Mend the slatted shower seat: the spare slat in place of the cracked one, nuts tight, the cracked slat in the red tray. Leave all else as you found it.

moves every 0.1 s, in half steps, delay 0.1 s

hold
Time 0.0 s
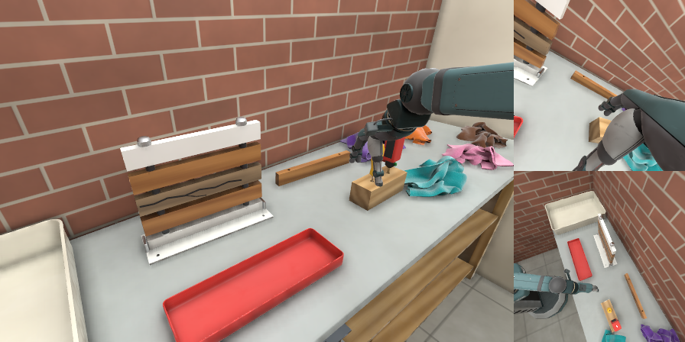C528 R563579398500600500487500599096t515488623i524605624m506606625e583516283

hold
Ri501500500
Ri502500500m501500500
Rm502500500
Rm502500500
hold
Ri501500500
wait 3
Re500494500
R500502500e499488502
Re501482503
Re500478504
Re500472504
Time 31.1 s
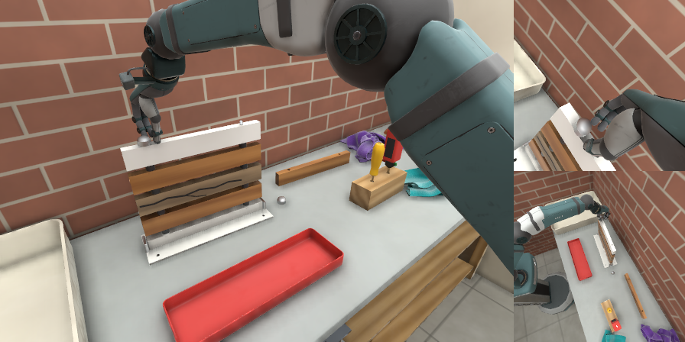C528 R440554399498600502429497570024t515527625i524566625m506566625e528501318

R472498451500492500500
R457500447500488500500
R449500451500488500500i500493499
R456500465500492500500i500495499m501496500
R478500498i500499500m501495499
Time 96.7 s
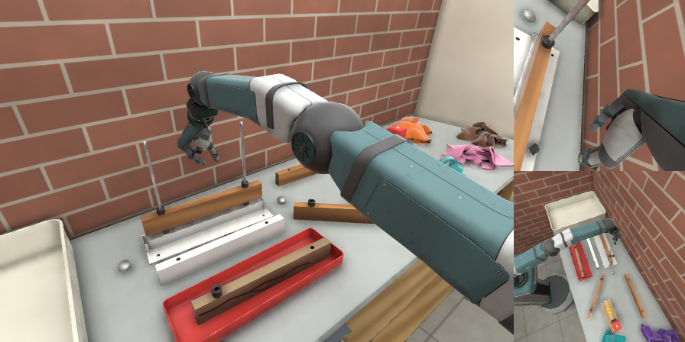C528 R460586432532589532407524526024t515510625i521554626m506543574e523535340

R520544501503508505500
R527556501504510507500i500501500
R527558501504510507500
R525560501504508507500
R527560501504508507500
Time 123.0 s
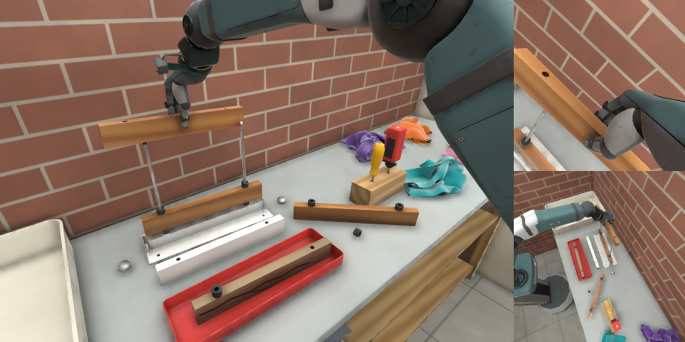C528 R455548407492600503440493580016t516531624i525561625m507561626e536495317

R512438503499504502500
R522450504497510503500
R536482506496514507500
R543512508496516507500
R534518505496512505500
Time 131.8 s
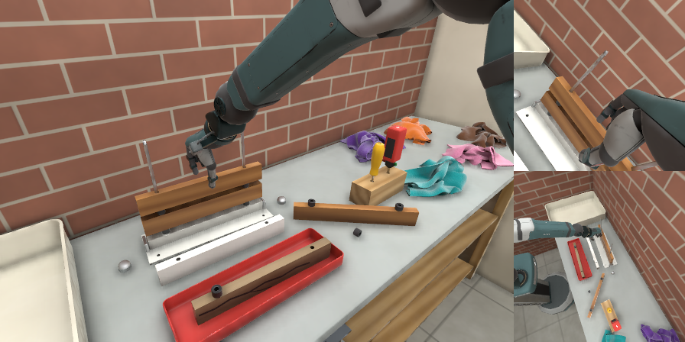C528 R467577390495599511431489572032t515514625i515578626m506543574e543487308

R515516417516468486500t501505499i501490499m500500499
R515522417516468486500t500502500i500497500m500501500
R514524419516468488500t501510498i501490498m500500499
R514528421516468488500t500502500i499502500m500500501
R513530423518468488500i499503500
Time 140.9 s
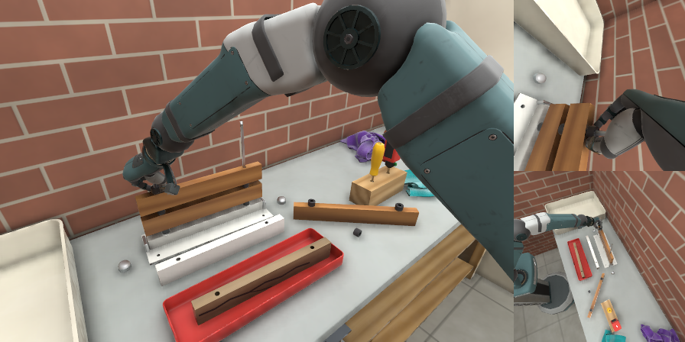C528 R436585394504584554400499508008t515531624i515564625m507544567e524502315

Rt500492500i500507500m500500503
hold
Rm500500504
Rm500500505
Rm499500506
Rm499501507
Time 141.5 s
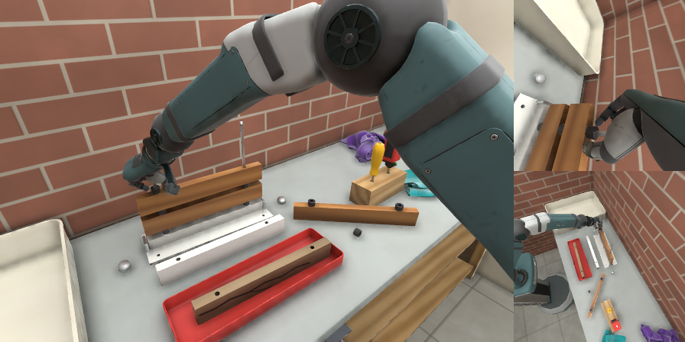C528 R436585394504584555400499508020t515523624i515571625m507543570e524501315

Rm499501507
Rm500502507
hold
hold
R495484474498496499500t501498500i500502500m499502505
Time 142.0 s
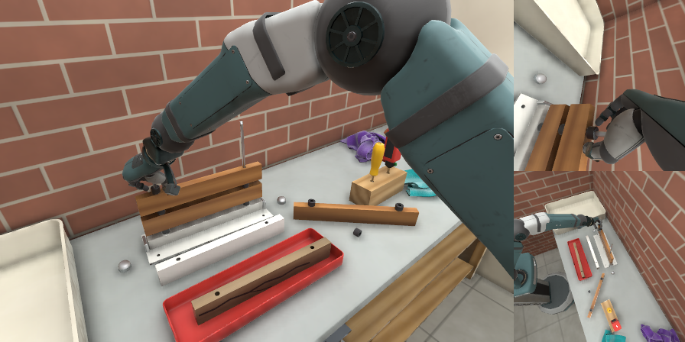C528 R436585393504583555400499507020t515522624i515571625m507543575e524501315

R495466443498494501500
R499452421492498506500m499500500
R510454424489506509500m500500498
R524472451489512511500
R538492481489516511500m501499498
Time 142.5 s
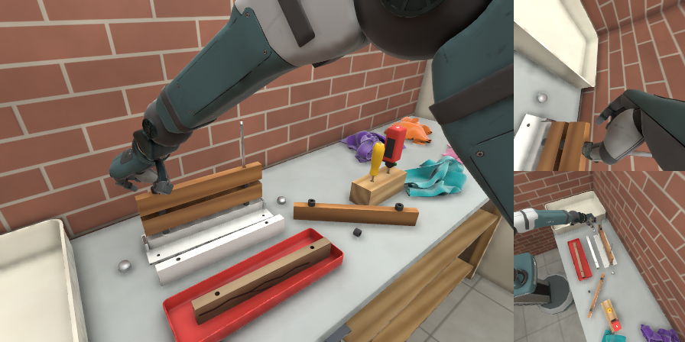C528 R437576379500586551400495508024t515521624i516573625m506545578e529493307

R553508504486522513500m500500498
R563516519486528515500m500499498
R567520527485532519500m500499498
R571522530485532519500
R571522530486532519500
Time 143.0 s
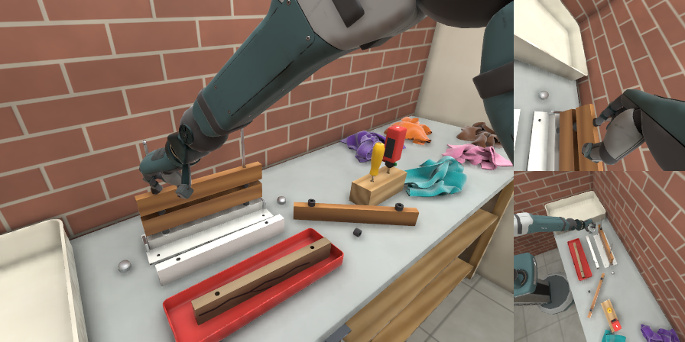C528 R451579381498591540406484531023t515521624i516573625m506544575e537488305

R571522530486532519500
R571522530486532519500
R573522530486532519500
R573522530486532519500
R571522528488532520500
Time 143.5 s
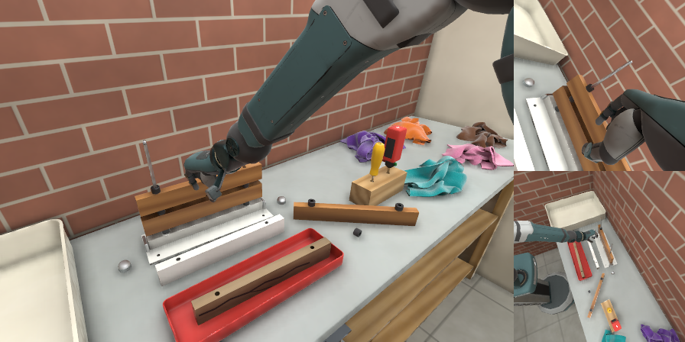C528 R469585387492595531423474559023t515521624i516573625m506543574e543486306

R572524526488532520500
R574524525488532522500
R575522523490532522500
R575522521490532522500
R574524518490532522500
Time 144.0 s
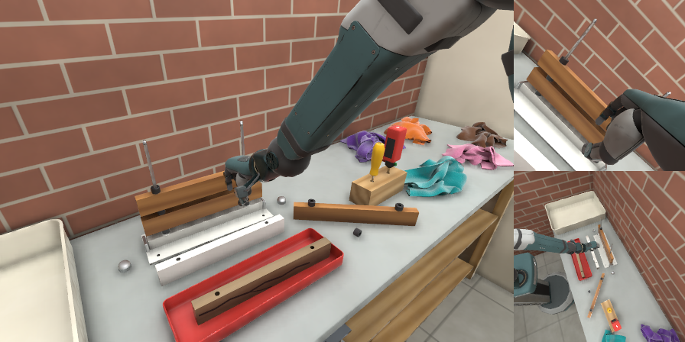C528 R486591393481595525449469580023t515521624i516573625m506543574e548486309

R574524516492532523500
R575524512492532523500
R576524511492530523500
R576526509492530523500
R577526507494532523500
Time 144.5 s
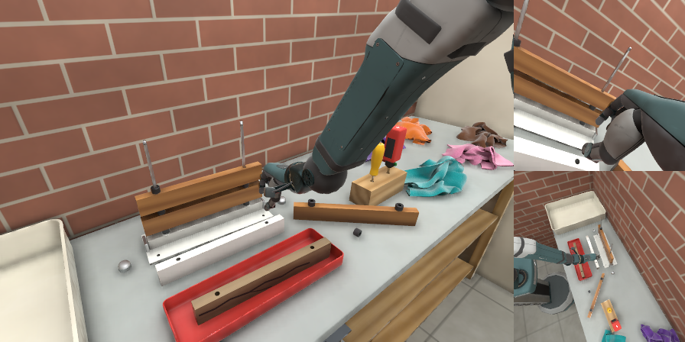C528 R504597396468592524480469593023t515521624i516573625m506543574e552486313

R578526503494532523500
R579526501496532524500
R577526498496530524500
R576528496496530524500
R574528494497530526500
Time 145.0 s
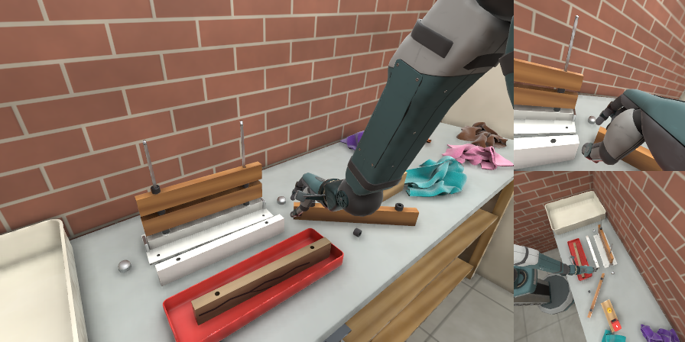C528 R523603396456585530513473595023t515521624i516573625m506543574e557488318

R574526494497532526500
R577526492497532526500
R575526490499530525500
R575528485499530525500
R574526487501530525500
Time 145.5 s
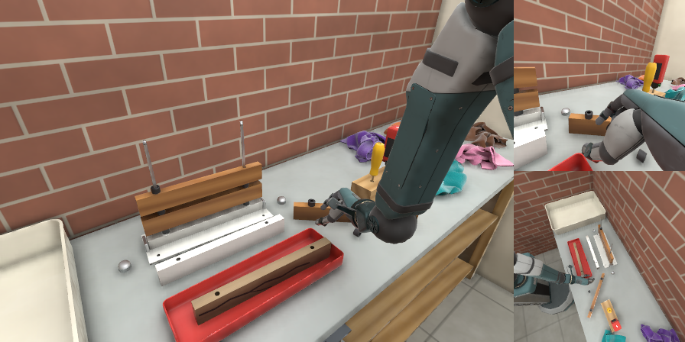C528 R541610394448574542543481588023t515521624i516573625m506543574e562492325

R574526487501530525500
R574528487501530525500
R572528487501532527500
R572526489503530526500
R570526488504528522500
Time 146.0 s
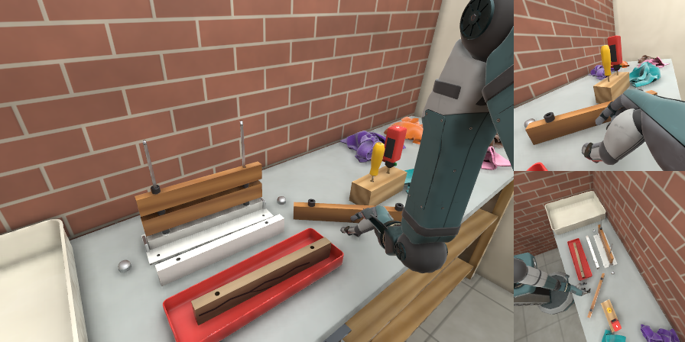C528 R559616392445561557568494573023t515521624i516573625m506543574e569499335

R565524489504524516500
R542516491502516509500
R518506497
hold
hold
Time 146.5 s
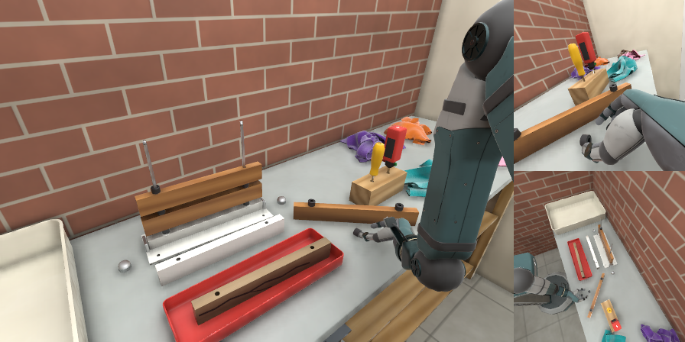C528 R569620390448554566578500562023t515521624i516573625m506543574e576506341

R492514512501496498500
R485528525503494497500t500508499i500492499m500500499
R482532528504494495500t500502500i500498500m500501500
R485526523504494495500t501511498i501489498m500500499
R490514512t500498501i500502501m500500501
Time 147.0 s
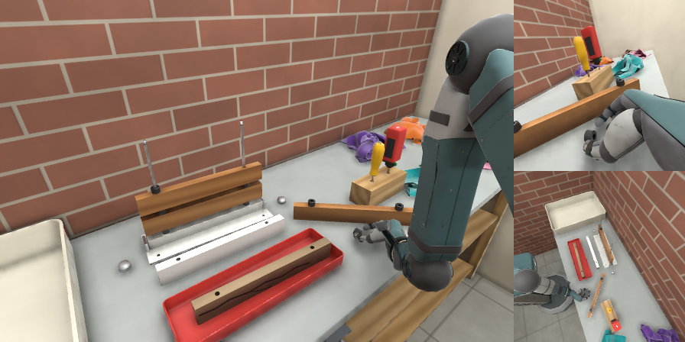C528 R567625394447555565576497565017t516524624i516569625m506544574e574511344

R497506503
R500500500t499495501i499505501
hold
Rt500506500i500494500
Rt500506500i500494500
Ri500493500
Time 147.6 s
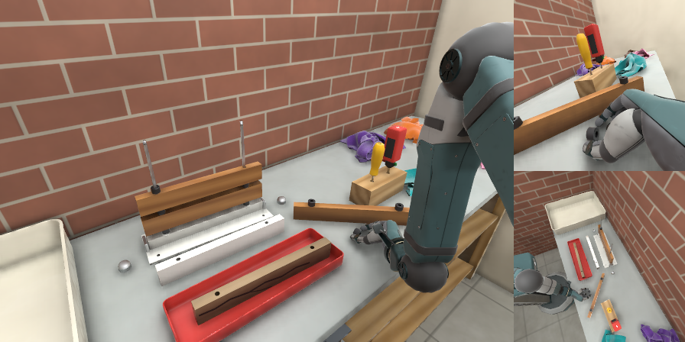C528 R566626395447555565575496566018t515524624i515570626m506543575e574513346

Rt500505500i500493500
Ri500493500
Rt500504500i501493500
Rt500503499i501495498m500500499
Rt500507498i501492497m500500497
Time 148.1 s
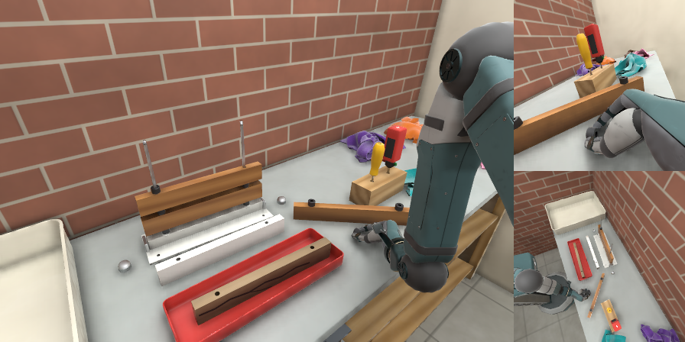C528 R566626395447555565575496566008t515530625i515561627m506543575e574513346

R500496500t500508497
R500470500499498496500t501510497i501491497m500500497
R498440501499494489500m500500497
R491424504497488481500t501509498m500500497
R481424507495482474500
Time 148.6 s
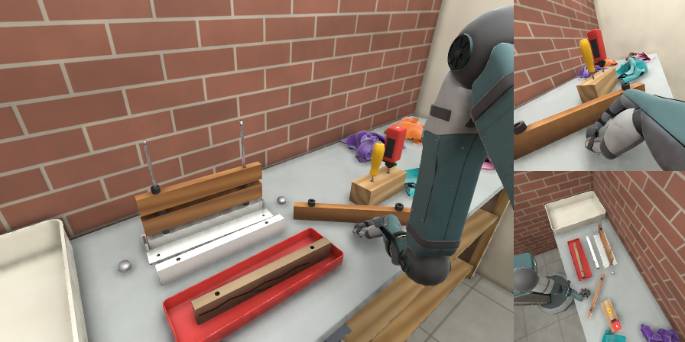C528 R566620395448557564574493567007t515530624i516560626m506544571e574507341

R472430511494478469500m500500497
R465436513494476469500
R458442517496476470500
R455448519495474472500i501492498m500500497
R453450520495474472500
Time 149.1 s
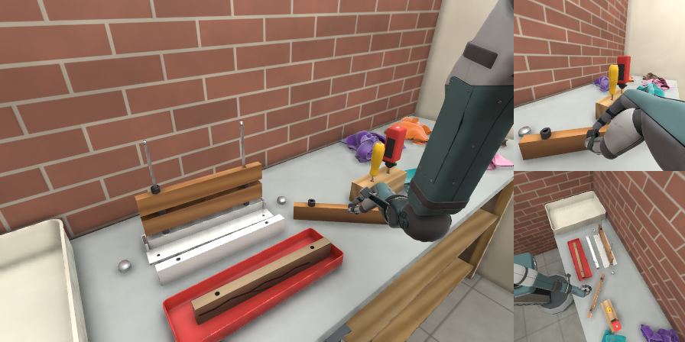C528 R559604398454572552557480580007t515530624i516559625m506544567e570489322

R452450518497474472500
R450450517497472472500m500501498
R452452518499474473500
R452452518499474473500
R450452517499472473500
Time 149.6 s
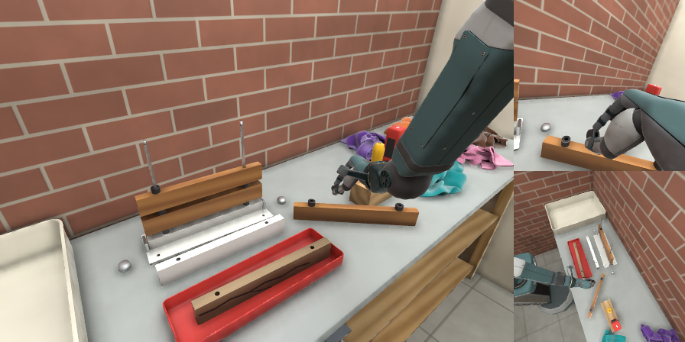C528 R548591402463584540531471590007t515530624i515560626m506545564e567482309

R450450517499472473500
R450450517501472473500
R450452517501472473500
R450452517501472473500
R450452515501472473500
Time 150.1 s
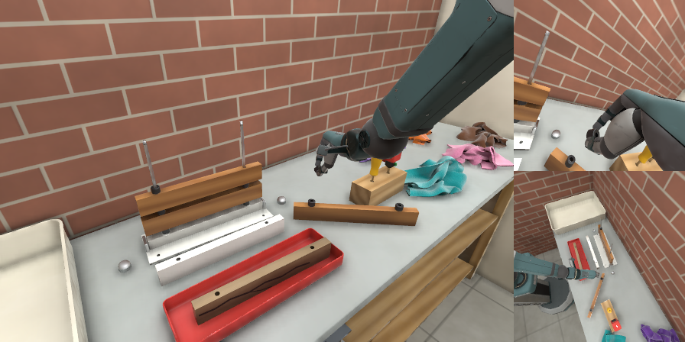C528 R536579406476592533500467594008t515530624i515560626m506545563e565479302

R450452515503472474500
R450454515503472474500
R450454515503472474500
R450456515503472474500
R448454515503472474500
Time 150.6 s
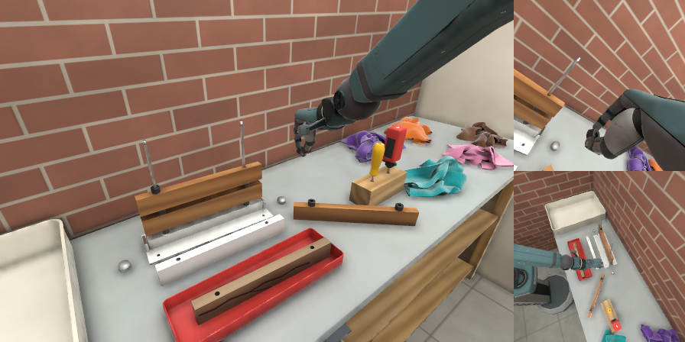C528 R524568410492595530469469590008t515530624i515560626m506545563e564479299

R448456515505472474500
R446456516505472474500
R448458515504472476500
R446458514504472476500
R446460514507470475500
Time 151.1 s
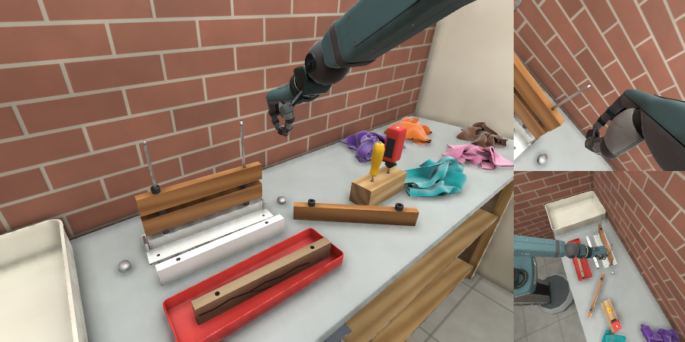C528 R512556415506594533442476578008t515530624i515560626m506545563e560480301

R444462516507470475500
R443466518506472477500
R443468518506472477500
R442472515506470477500
R442476515508472479500
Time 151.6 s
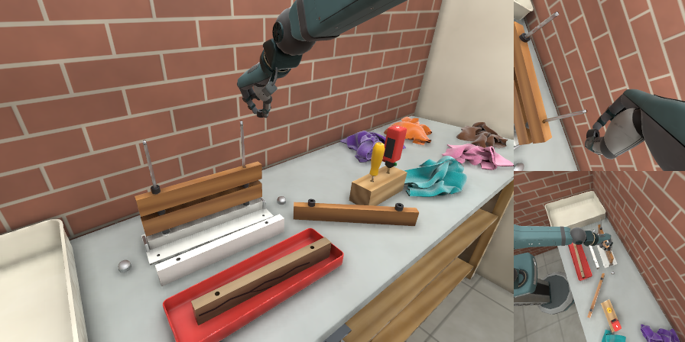C528 R499547419516590541420488559008t515530624i515560626m506545563e555483307

R453488514507476483500
R464502511506482487500
R478524504503486490500
R489538501502490492500
R496532499
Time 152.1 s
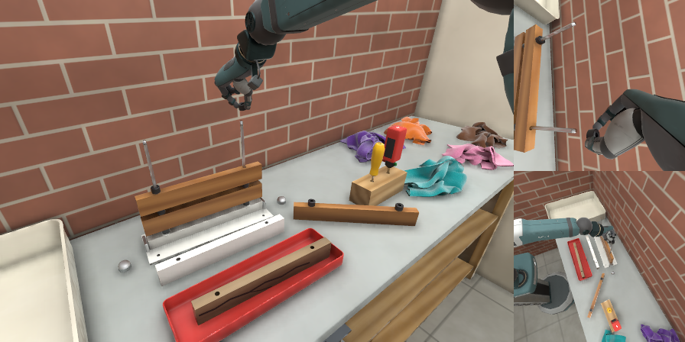C528 R488545423521584549409498542008t515530624i515560626m506545563e549487312

hold
R501502498
hold
R500500500499502502500
R498500499492510508500
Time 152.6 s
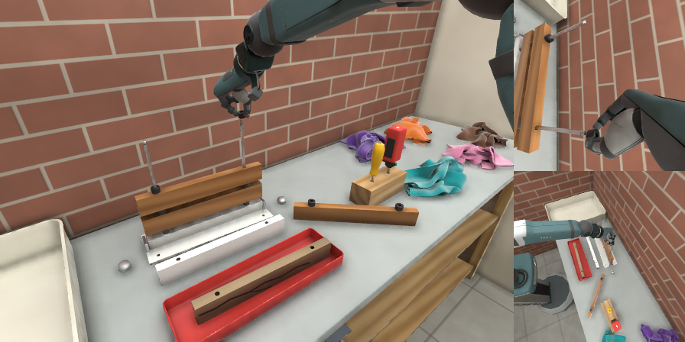C528 R488549423522584550408500540008t515530624i515560626m506545563e549487313

R498502499484518512500
R498504501481522516500
R498506506484522514500
R501506504490514508500
R501506502
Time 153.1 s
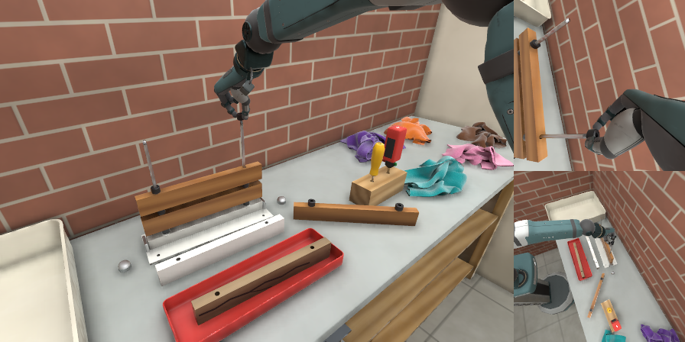C528 R487550422519591537415496553008t515530624i515560626m506545563e548489315

R501506498
R502504494500500500500
R501504496
R500504500
R499506502
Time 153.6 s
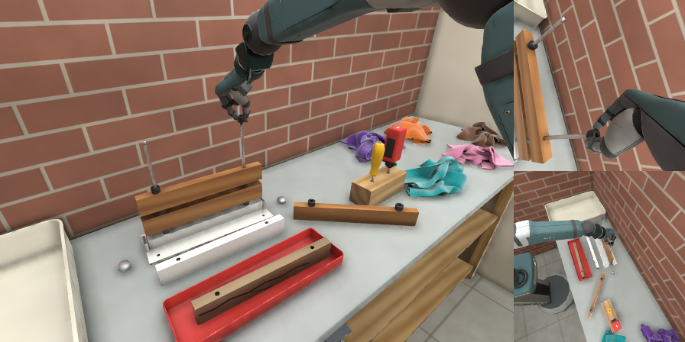C528 R487552422519592535416496555007t515531624i515560626m506545563e548489315

R499506502
hold
hold
hold
R500504500
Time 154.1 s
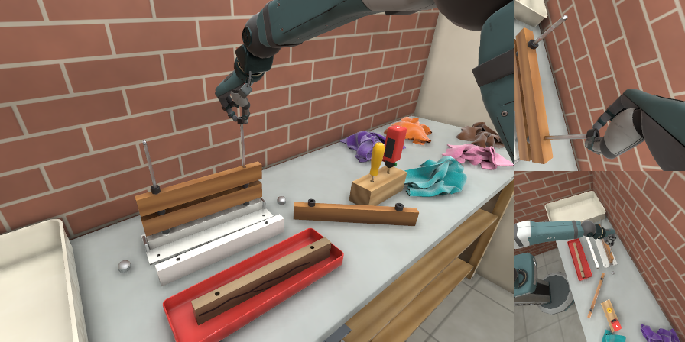C528 R487553422519592535416496555007t515531624i515560626m506545563e548489316

R500508500
R500512500
R500512500
R501516498
R501520498502498499500
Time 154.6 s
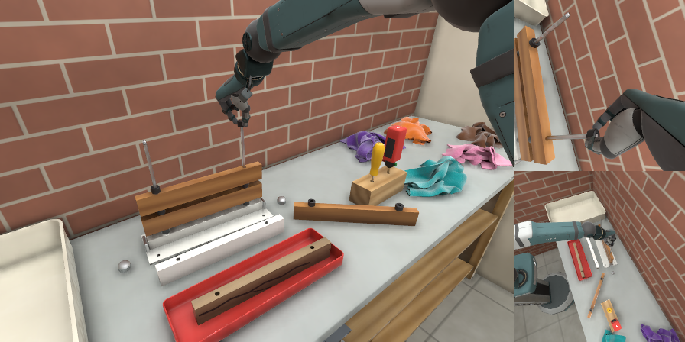C528 R487555422519592535416496555007t515531624i515560626m506545563e547489316

R501528498508490494500
R499536496513482489500
R499544496516478486500
R499550496518478486500
R499558496513486491500
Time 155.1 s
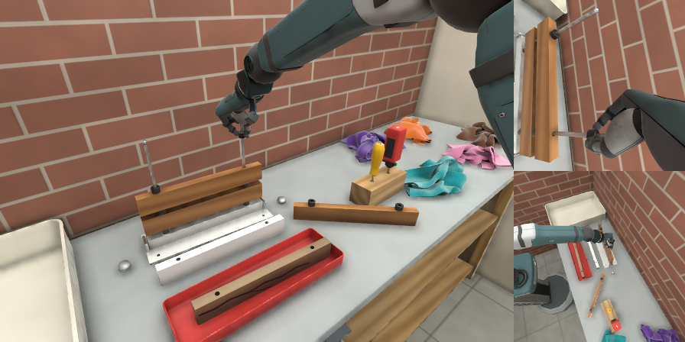C528 R487564422521586546410499544007t515531624i515560626m506545563e547490316

R501566498505494495500
R501572498
R501570498t502509498m500500499
R501558498
R501544498
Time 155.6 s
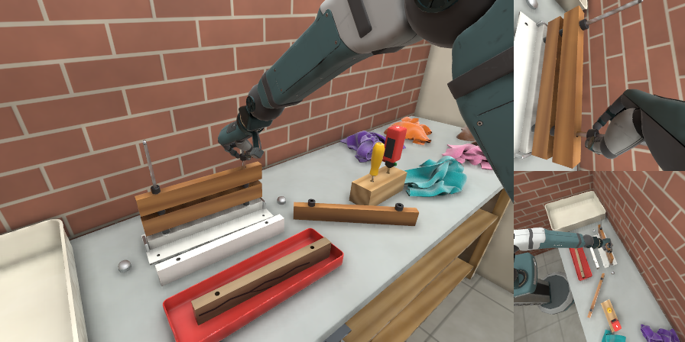C528 R487581422521584550408500539007t515530624i515560626m506545563e545493320

R501526498
hold
hold
hold
Rt501507498i501493498
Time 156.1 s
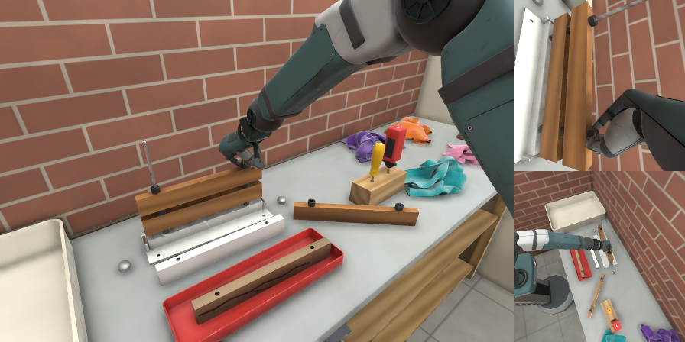C528 R488585422521584550408500539007t515531624i515560626m507545563e543495322

Rt500502499i500498499
R500500500t500499500i500501500
Rt500497500i499503500
Rt500495500i499505500
Rt500489500i500512499m500499505
Rt500494500i500509499m500499504
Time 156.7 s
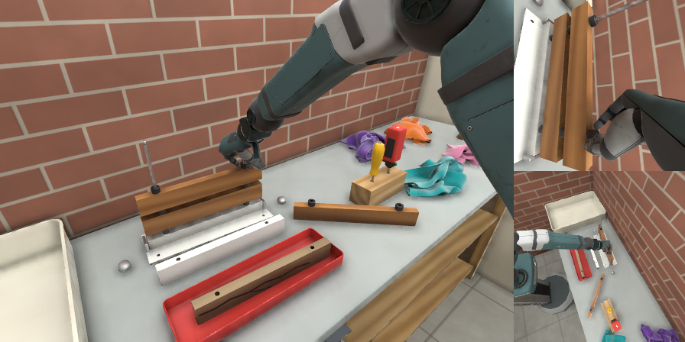C528 R487585422521584550408500539014t515526624i515565626m507545563e543495322

Ri500505500m500499507
Rm500499507
Rt500501500i500499500m500500506
Rm500500502
Rm500500502
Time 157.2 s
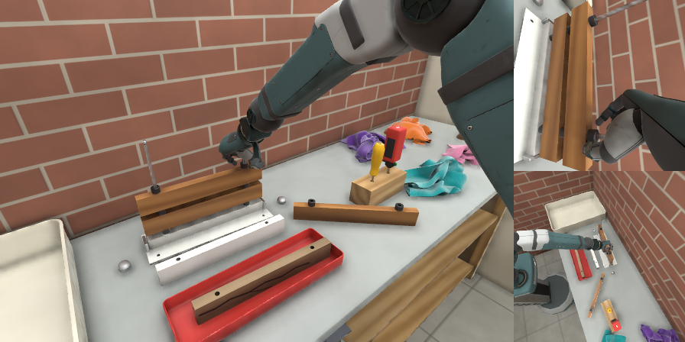C528 R488585422521584550408500539021t515522624i515572625m507543573e543495322

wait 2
R491488481500498500500
R483474462500494500500
R480466451500492500500
R482470453500492500500
R488482470
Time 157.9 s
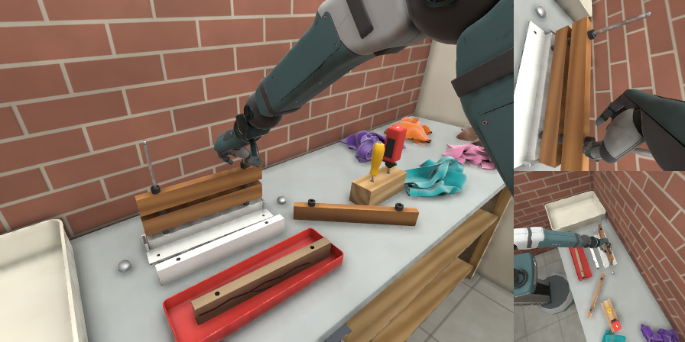C528 R485581416520584551407500536020t515522624i515572625m507543574e544491317

hold
hold
hold
hold
hold
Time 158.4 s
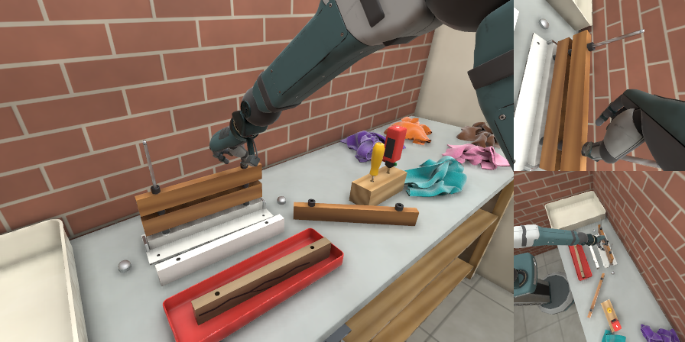C528 R483579412519584552406500534020t515522624i515572625m507543574e545489314

Rt500496501i501505501m499500504
Rt500486502i502516502m499504521
Rt500475501i505525501m498525543
Rt500472498i505527498m499550545
Rt500479497i507518497m500557527
Rm502536507
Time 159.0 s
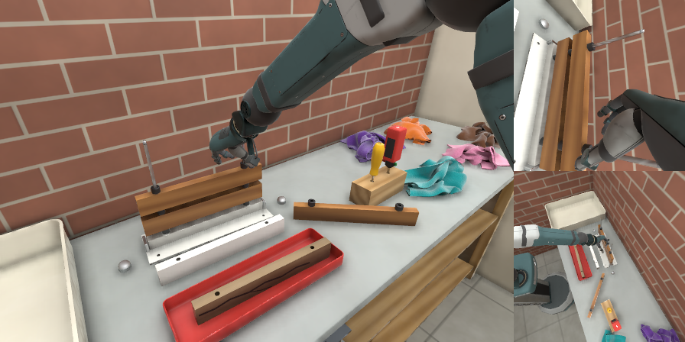C528 R483579412519584551406500534068t515499626i519597627m504566618e545489314

Rm502519499
hold
hold
Rm500501500
R512502495498504501500t500515501i500486501m500488500
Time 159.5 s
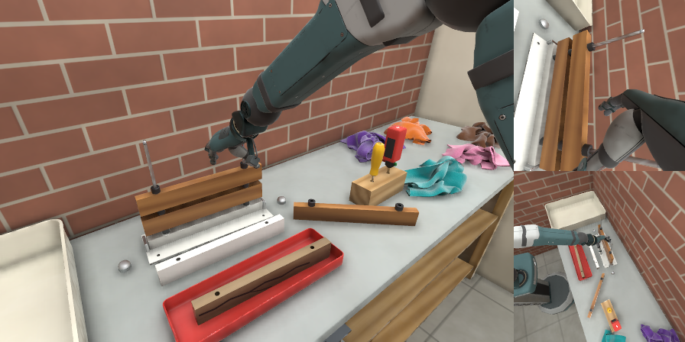C528 R483579412519584551406500534096t515488623i524606624m506606625e545489314

R537506485495510505500t500518501i500485501m500487500
R563508476492518508500t500516501i500487500m500488500
R581508470486526513500t500514500i500489500m500488500
R587510472486532515500t500508500i500488500m500488500
R586512474486534515500t500507500i500489500m500488500
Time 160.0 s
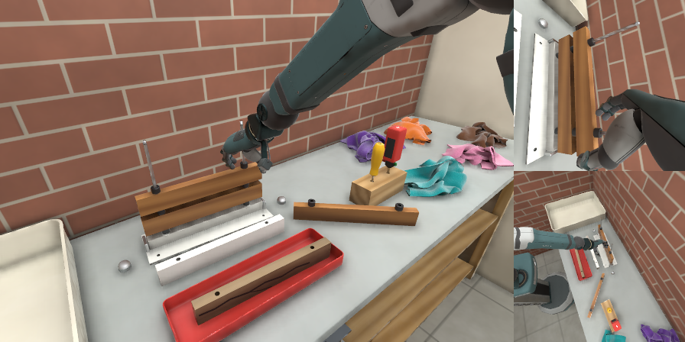C528 R494580407519588544411497545067t515508624i524588625m506591625e550486311

R585512478486534515500t500504500i500495500m500495500
R586512482486534515500t500504500i500497500m500495500
R586512488486534513500m500499500
R585510492488534513500t501512499i499493499m500494499
R584510496488534513500t500503500i500498500m500498500
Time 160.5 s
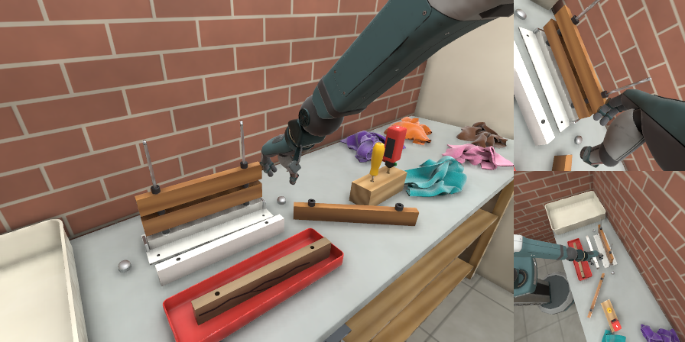C528 R515584401517595527429493570048t515516624i524577625m506579625e558481305

R582510502490536514500t500498500i500502500
R581512506490536514500
R580512512490536514500i500502500
R578512517492534512500
R579510524492534512500
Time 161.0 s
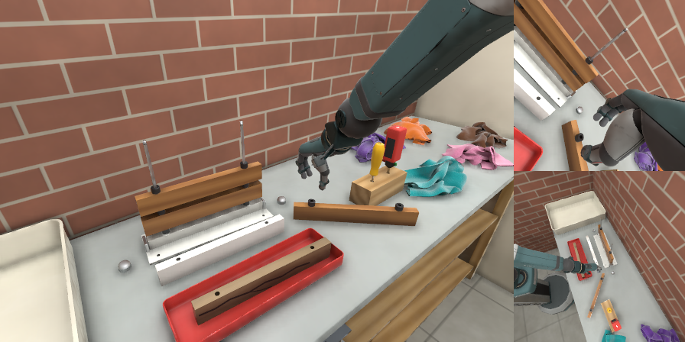C528 R535587401511598514456493589045t515517624i524577625m506577625e563480304

R577510528492536512500
R576510531494536515500
R576512531494536515500
R576516531494536515500
R571526528494534513500
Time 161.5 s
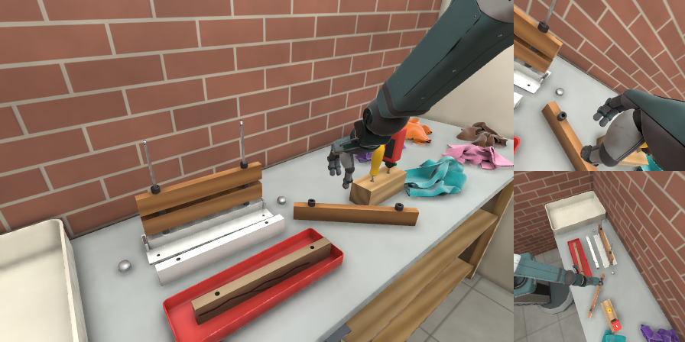C528 R553590407501600505486495599046t515516624i524577625m506577625e568482309

R560542523496532513500
R543560516496526513500
R526574509497518510500
R512566503498510506500
R504536501
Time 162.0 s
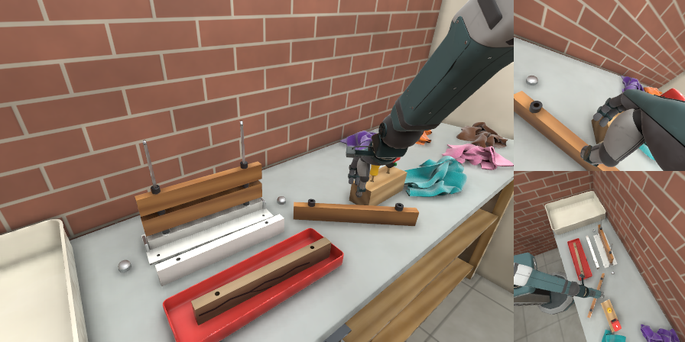C528 R565602412490600502512500599046t515516624i524577625m506577625e571488320

R502510499
hold
hold
R500518500t500505500i500495500m500495500
R500540500
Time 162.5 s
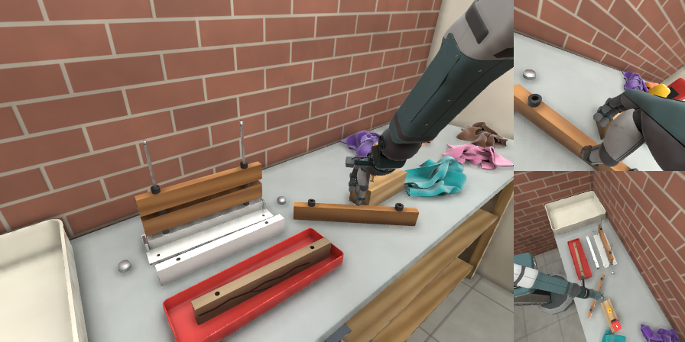C528 R566606412489599502514500599046t515516624i524577625m506577625e571490323

R500556500t500505500i500495500m500495500
R499556502501498498500i500499500m500499500
R500548500t501512498i499494499m500494498
R500540500500500500500t500504500i500498500m500498500
R500522500t501513497i499493499m500493498
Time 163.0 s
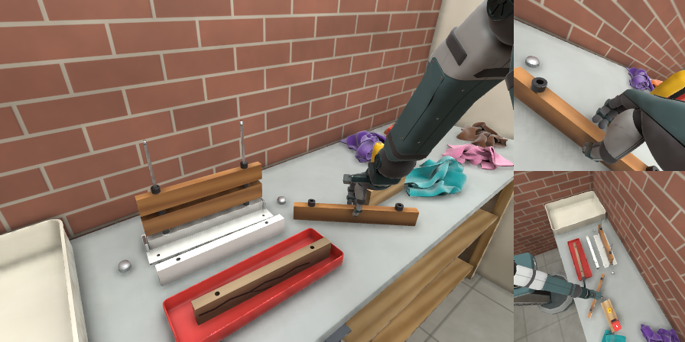C528 R566618412490599502513500599032t515524624i524571625m506570625e571495331

R500508500t499495501i501502501m500503501
hold
Rt499491502
Rt500502501i500495500m500496501
Rt500505500m500496500
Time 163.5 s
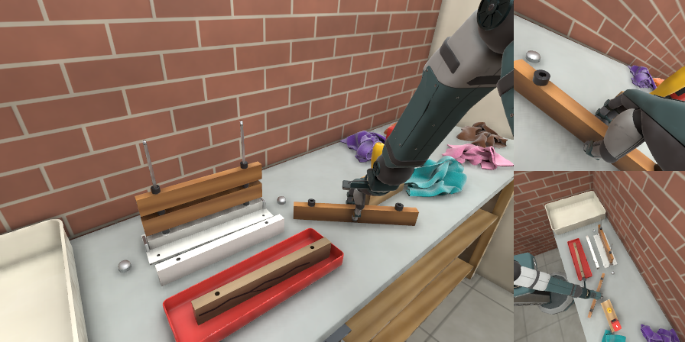C528 R566621412490599502513500599032t515524624i524570626m506571625e571497332

Rt500507500i500494500m500495500
Rt500506500i500494500m500495500
Rt500505500i500499500m500495500
Rt500500499m500495500
Rt501512497i499492498m500495498
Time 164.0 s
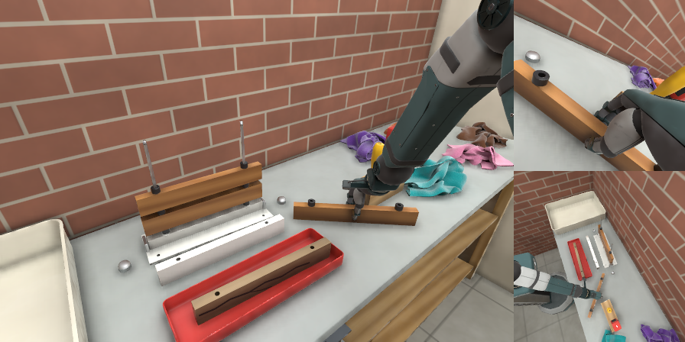C528 R566621413490599502513500599020t515529625i524564626m506563626e571497332

Rt502524492i498485496m499490495
R500496500t504533486i497482493m499486492
R500470500m499486493
R500438500t504533486i497482493m499485493
R496410499500498500500t504532486
R488394499
R473390501500494500500
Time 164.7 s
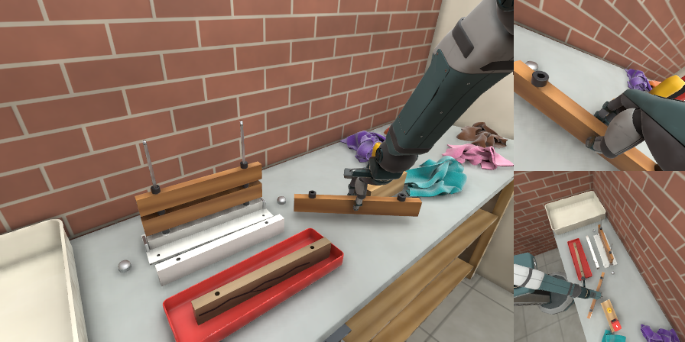C528 R566611412490599502513500599016t514531624i524562626m505563625e571492326

R461392500500492500500
R444402499500488500500
R432408498500486500500
R420418497500484500500
R414422497500484500500
